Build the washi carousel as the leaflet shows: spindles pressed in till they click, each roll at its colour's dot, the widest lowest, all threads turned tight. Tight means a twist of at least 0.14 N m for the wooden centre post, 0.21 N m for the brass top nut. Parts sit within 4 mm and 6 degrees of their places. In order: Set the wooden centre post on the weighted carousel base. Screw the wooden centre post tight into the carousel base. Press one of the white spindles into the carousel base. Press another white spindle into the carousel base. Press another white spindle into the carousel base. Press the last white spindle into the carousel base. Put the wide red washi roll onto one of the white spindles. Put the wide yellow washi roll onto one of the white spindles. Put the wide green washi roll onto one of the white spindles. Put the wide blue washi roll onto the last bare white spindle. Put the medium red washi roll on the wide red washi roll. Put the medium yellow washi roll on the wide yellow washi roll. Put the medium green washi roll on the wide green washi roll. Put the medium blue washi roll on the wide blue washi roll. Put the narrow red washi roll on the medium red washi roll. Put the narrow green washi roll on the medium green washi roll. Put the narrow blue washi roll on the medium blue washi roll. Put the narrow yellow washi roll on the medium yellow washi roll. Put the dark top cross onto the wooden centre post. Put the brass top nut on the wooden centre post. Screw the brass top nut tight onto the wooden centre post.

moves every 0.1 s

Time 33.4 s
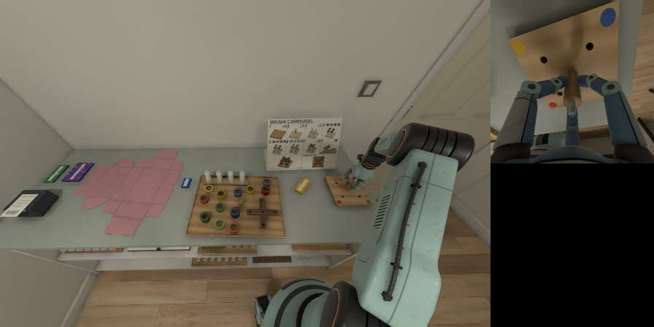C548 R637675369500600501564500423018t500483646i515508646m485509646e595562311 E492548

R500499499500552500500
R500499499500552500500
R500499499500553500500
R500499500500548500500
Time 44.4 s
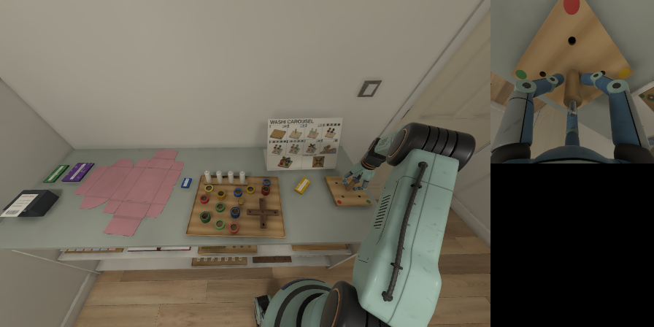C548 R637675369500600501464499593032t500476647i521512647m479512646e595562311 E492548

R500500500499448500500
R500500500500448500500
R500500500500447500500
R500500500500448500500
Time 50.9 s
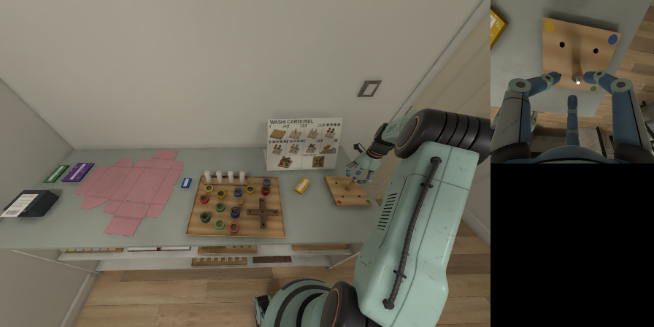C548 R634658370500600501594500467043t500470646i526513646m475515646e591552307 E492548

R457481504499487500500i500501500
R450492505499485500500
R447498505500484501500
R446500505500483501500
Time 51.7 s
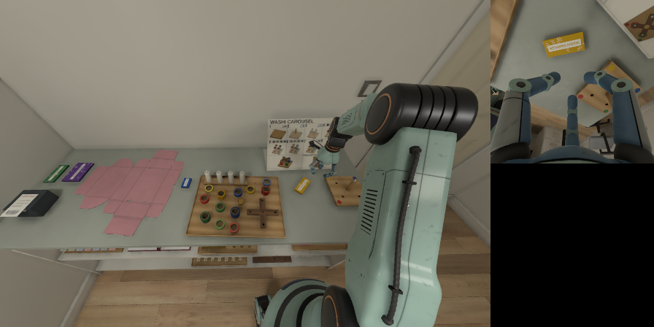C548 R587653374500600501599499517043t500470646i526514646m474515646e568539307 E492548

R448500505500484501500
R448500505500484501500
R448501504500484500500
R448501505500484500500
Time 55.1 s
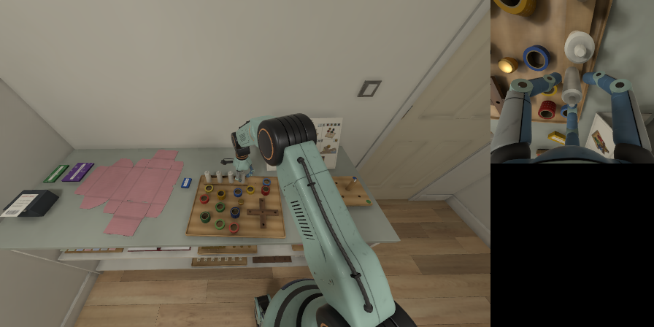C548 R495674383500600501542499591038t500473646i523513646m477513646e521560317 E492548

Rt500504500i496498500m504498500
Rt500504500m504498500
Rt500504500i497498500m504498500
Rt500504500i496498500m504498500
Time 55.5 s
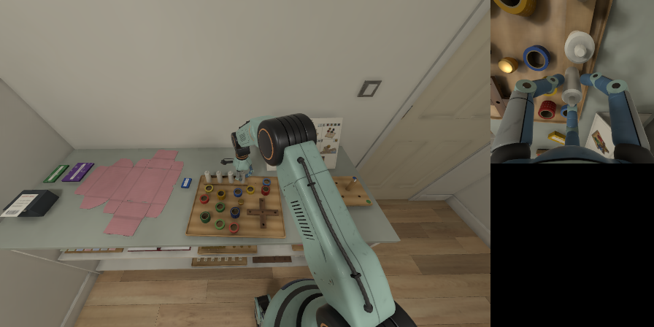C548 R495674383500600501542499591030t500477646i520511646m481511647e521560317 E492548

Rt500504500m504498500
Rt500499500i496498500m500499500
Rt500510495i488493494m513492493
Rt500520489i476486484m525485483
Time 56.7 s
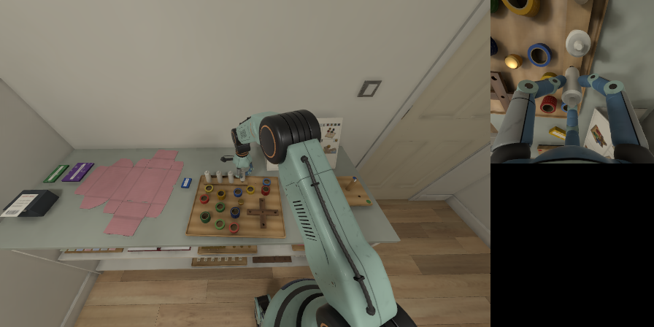C548 R496668383500600501542499591022t500481645i516509645m484510646e522557316 E492548

R523466496500502500500
R536472495500504500500
R546483493499505500500
R551491492499506500500
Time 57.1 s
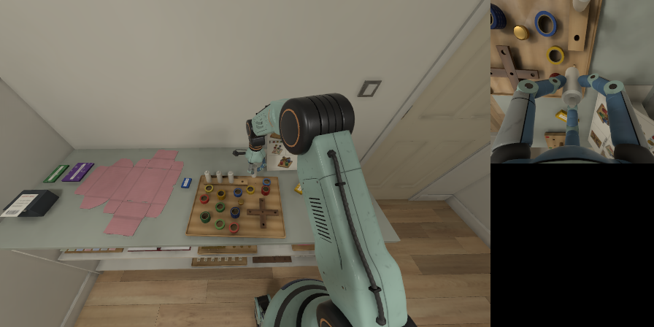C547 R510658380499600501546499589022t500481645i516509645m484510646e531546311 E492548

R551495492500507499500
R551496492500508499500
R551497492499509500500m531480476
R552497492499509500500
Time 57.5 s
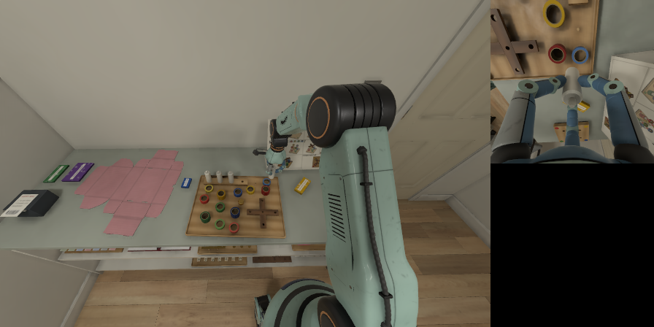C547 R533656377499600501557500582022t500481645i516509645m484510646e542540309 E492548

R552497492500509499500
R551496492500510499500
R552496492499510499500
R551496492499510499500
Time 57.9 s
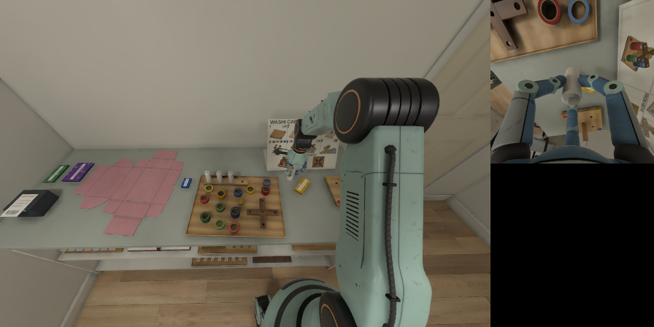C548 R559654373500600500570500572022t500481645i516509645m484510646e552537306 E492548

R551497492500510499500
R551497492500510500500
R552497492500511500500
R551497492500510499500
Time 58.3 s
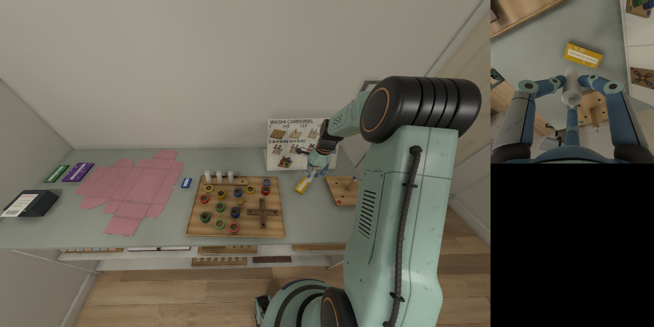C548 R581653369499600501580500560022t500481645i516509645m484510646e563536304 E492548

R552496492499510499500
R552496492499510499500
R551497492500510499500
R551497492500510499500
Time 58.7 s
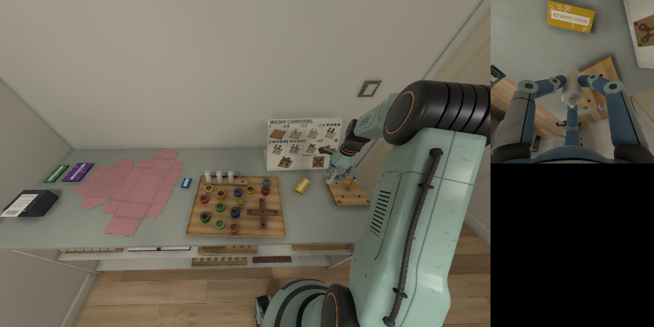C548 R601651366500600500587500549022t500481645i516509645m484510646e573537303 E492548

R552497492500509499500
R552497492500508499500
R551497492500508500500
R550498493500507500500
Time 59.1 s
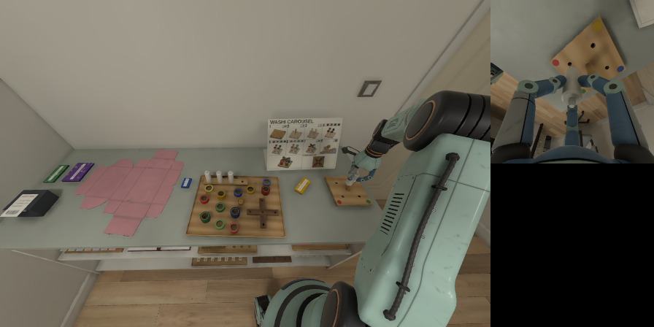C548 R627650362500600500594500535022t500481645i516509645m484510646e584541301 E492548

R551501493500506499500
R548511493500505499500
R543521493500505499500
R526531495
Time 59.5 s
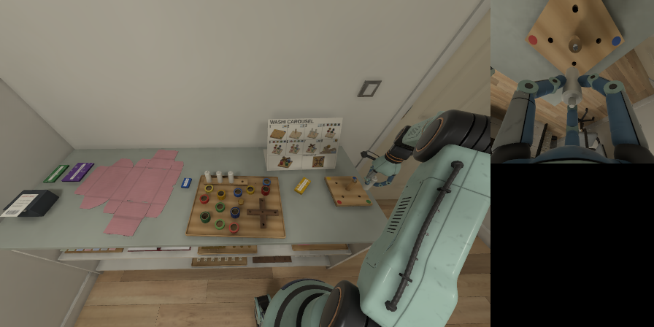C548 R647656359500600500596500528022t500481645i516509645m484510646e596550302 E492548

R508535499
R500530500
R499521500
R500511500
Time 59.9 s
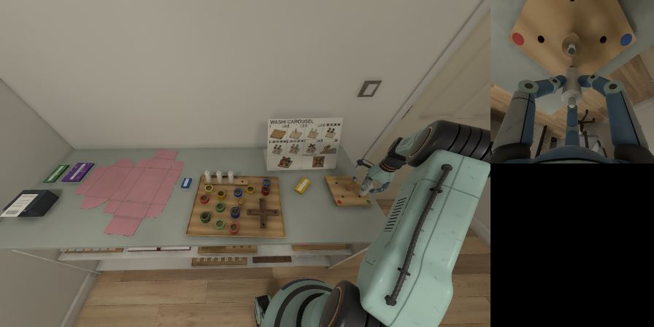C548 R648668359501600500596499528022t500481645i516509645m484510646e600557305 E492548

R500504500
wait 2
R500500500
R499502500
R499504500
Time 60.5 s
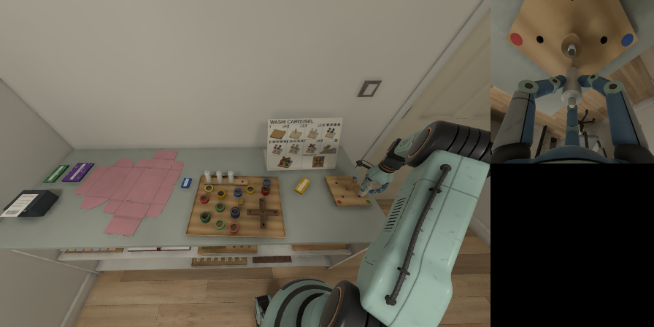C548 R648668359501600500596499528022t500481645i516509645m484510646e600557305 E492548

R500505500
R500506500
R500506500
R500506500
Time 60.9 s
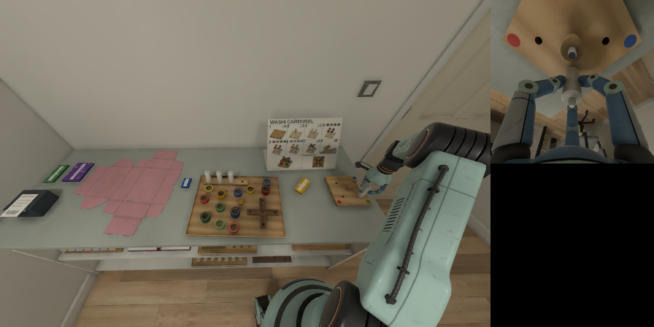C548 R648671359501600500596499528022t500481645i516509645m484510646e600559306 E492548

R500506500
R500505500
R500505500m531479476
R500505500
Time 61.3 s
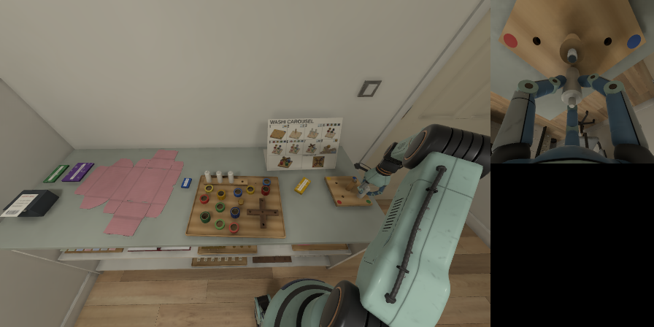C548 R648673359501600500596499528022t500481645i516509645m484510646e601560306 E492548

R500506500
R500509500
R500511500
R500513500m532482476
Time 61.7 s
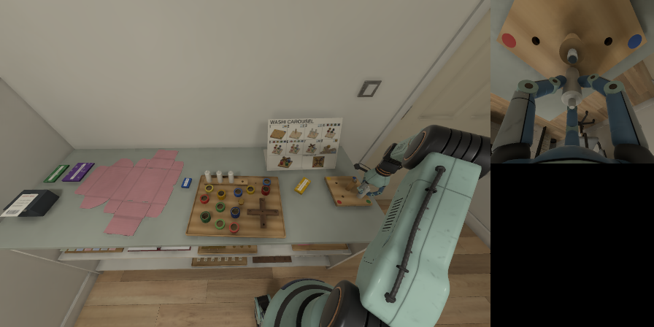C547 R648674359501600500596499528021t500481645i515509645m483509645e601560307 E492548

R500501501
hold
hold
hold
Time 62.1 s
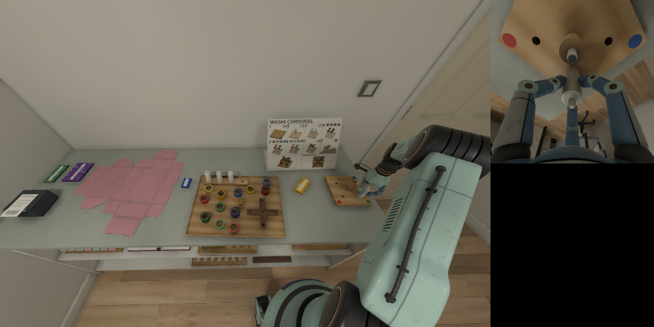C547 R648674359501600500596499528021t500481645i516509645m484510645e601560306 E492548

hold
hold
R499499501
R499498501
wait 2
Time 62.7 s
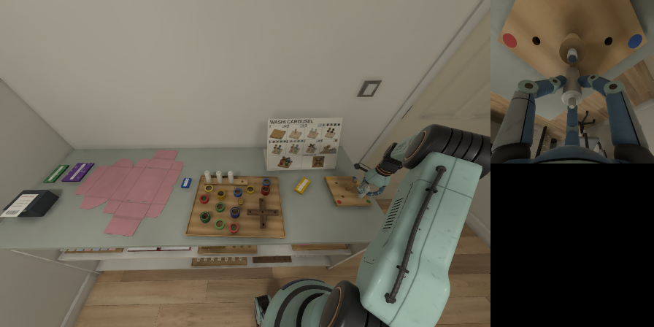C548 R647674359501600500596499528021t500481645i516510645m484510646e601560306 E492548

R500497501t500514494i483490491m518489490
R500496501t500499500i499500500m501500500
R499494501t500498500i502501500m498501500
R499490500t500496499i503502499m497502499
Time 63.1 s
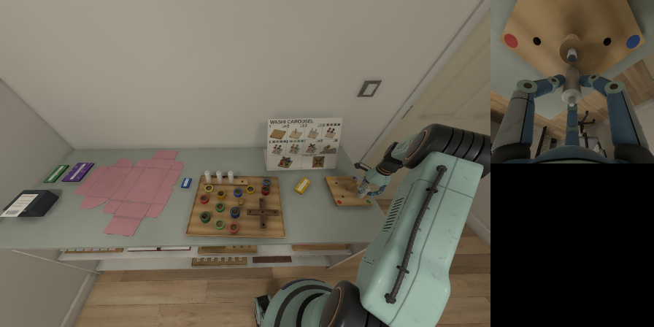C548 R647672359501600500596499528027t500479646i517511646m480512647e600560306 E492548

R500481500t500493500i507503500m494503499
R498473500t500493501i507504501m494503500
R489466501499498501500t500495501i506503501
R477464503499495501500
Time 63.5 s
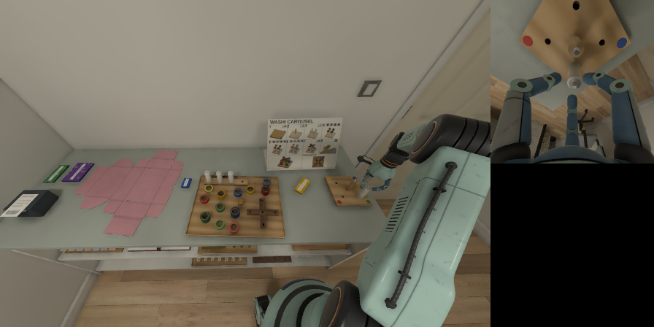C548 R644659359500600500595500530041t500472646i524514646m475515646e597553304 E492548

R464474506500492500500m499500500
R452485507500490500500t500499500
R448494507500489500500
R448498507500489501500
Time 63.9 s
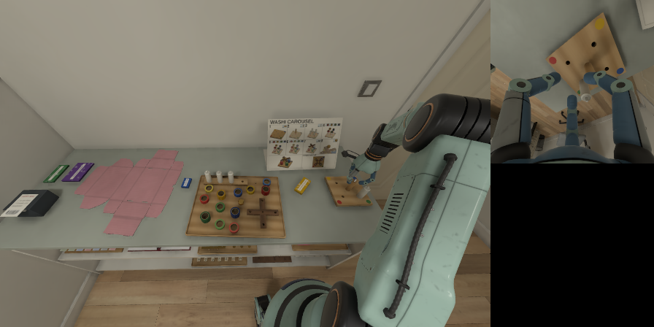C548 R626654362501600500590499543042t500471646i525515646m474514646e586542302 E492548

R448500508499488501500
R448501507499488501500
R448500507500489501500
R448500507500489501500
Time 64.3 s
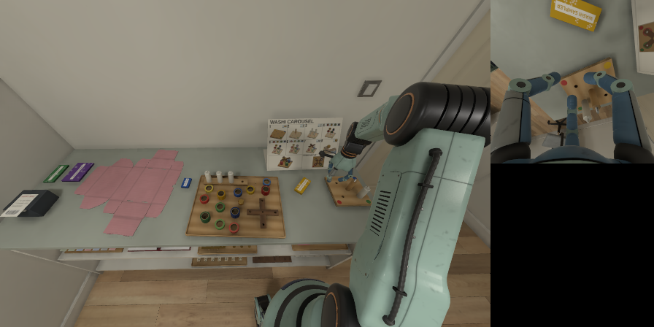C548 R600653366501600500580500560042t500471646i525515646m474514646e574538303 E492548

R447500508500489500500
R448500508500489500500
R448500507500488501500
R448500507500488501500
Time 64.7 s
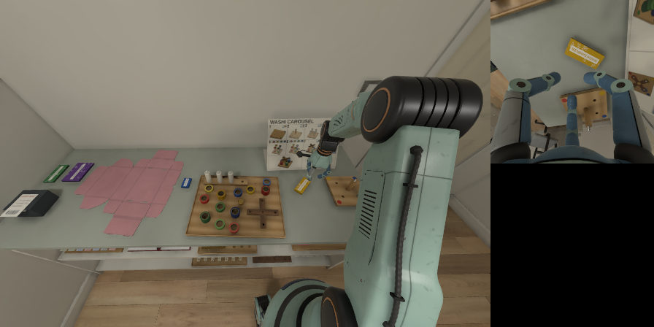C548 R577654369501600500568500573042t500471646i525515646m474514646e563536304 E492548

R447500508500489501500
R447500508500489501500
R449500508500489501500
R447501508500488501500
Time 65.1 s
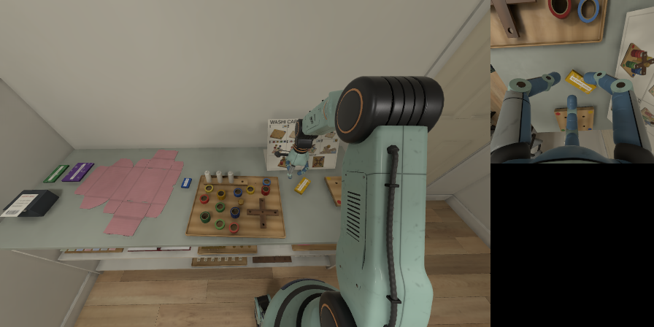C548 R554654372501600500555500584042t500471646i525515646m474514646e552536305 E492548

R448501507500488501500
R448500507500489501500
R448500507500489501500
R447500508501489501500
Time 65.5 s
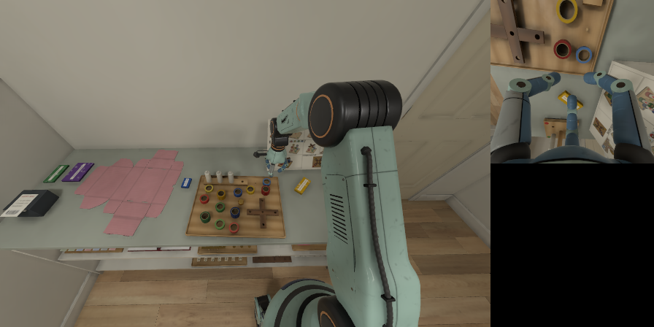C548 R530654376500600500539500592042t500471646i525515646m474514646e542538307 E492548

R448501508501489500500
R448501508500488500500
R448500508500488501500
R447500507500489501500
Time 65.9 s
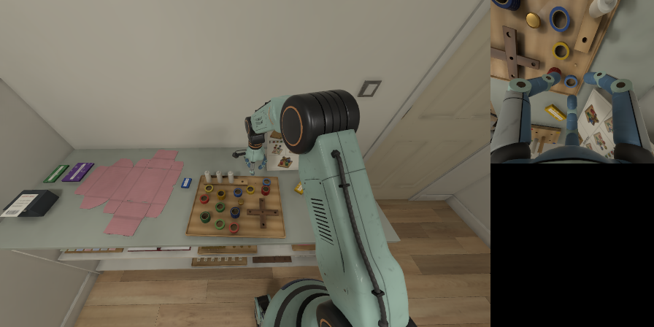C548 R507654379500600500523500597042t500471646i525515646m474514646e530543309 E492548

R448501507500489501500
R449502508501489501500
R453505507501490500500
R459508506500491500500
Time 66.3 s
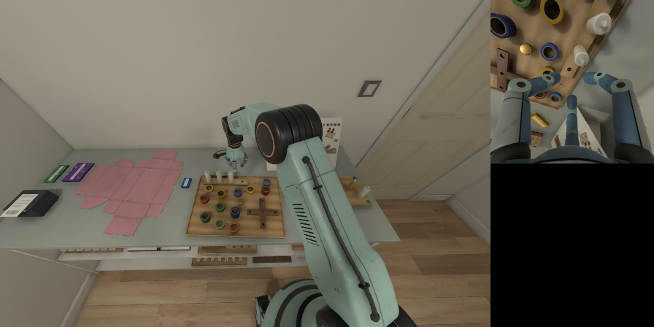C548 R486655382501600500507500600042t500471646i525515646m474514646e519552312 E492548

R472511504500494501500
R484512502500496501500
R494508501
hold
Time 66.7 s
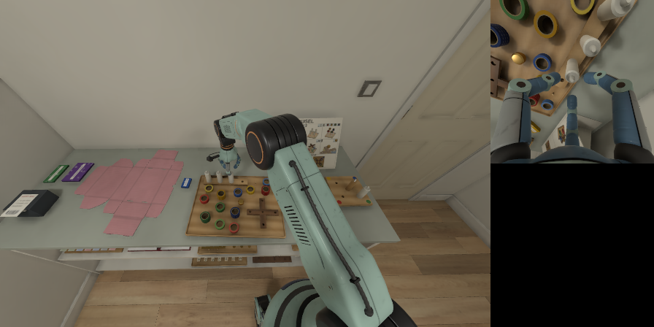C548 R479659383500600500502500600042t500471646i525515646m474514646e514558314 E492548

hold
hold
R500512500501498500500
R500523500501496500500
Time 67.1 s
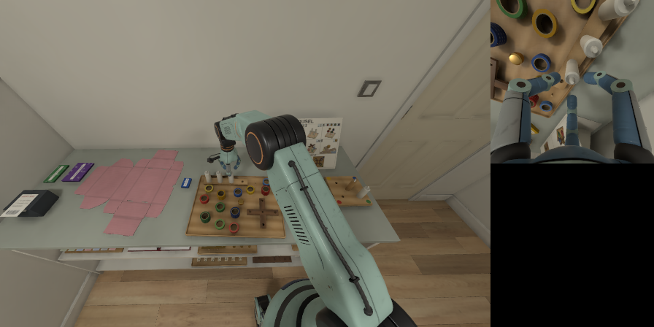C547 R479661383500600501501499600042t500471646i525515646m474514646e514559314 E492548

R500528500
R500526501
R501521500
R500514500
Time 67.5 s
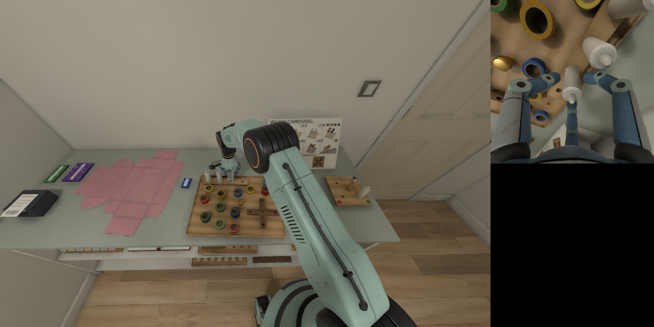C548 R479672383500600501498499600042t500471646i525515646m474514646e513565316 E492548

R500506500
hold
hold
Rt500504500i497498500m504498500
hold
